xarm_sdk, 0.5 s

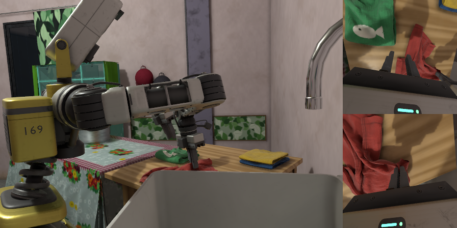R 464 -76 79, 10 -9 -99, 0 -100 9, 4. L 529 165 145, 32 -17 -93, 0 -98 18, 32. Base. Camera -169 -877 400, 56 82 -12, 82 -56 -5
right.set_servo_cartesian([464.2, -76.3, 78.7, 174.9, -5.7, 0.6])
right.set_gripper_position(28)
left.set_servo_cartesian([529.1, 165.0, 145.1, 169.2, -18.5, 3.7])
left.set_gripper_position(247)
base.move(0.0, 0.0, 0.0)

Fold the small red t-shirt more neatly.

right.set_servo_cartesian([470.3, -96.8, 54.5, 169.9, -5.6, 1.1])
right.set_gripper_position(45)
left.set_servo_cartesian([543.2, 151.6, 150.5, 170.6, -19.7, 3.2])
